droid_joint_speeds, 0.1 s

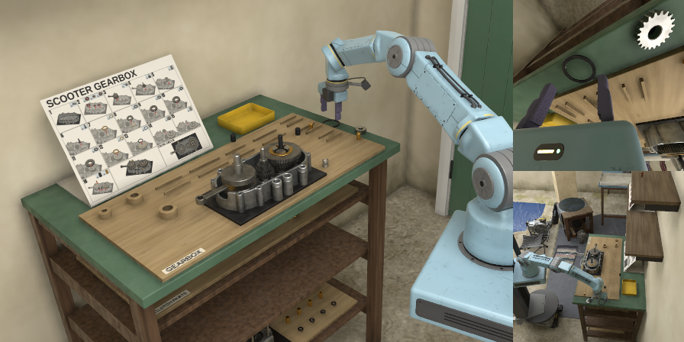R joints 42 66 17 46 -39 82 -111, 631 -408 43, 1 1 -100, -86 52 -1, 67. Torso joints 490. Camera -102 1148 847, 48 -72 -50, -85 -52 -8

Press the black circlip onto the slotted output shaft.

[-0.02, 0.05, -0.03, 0.05, -0.01, -0.14, 0.08, 0.07, -0.001]
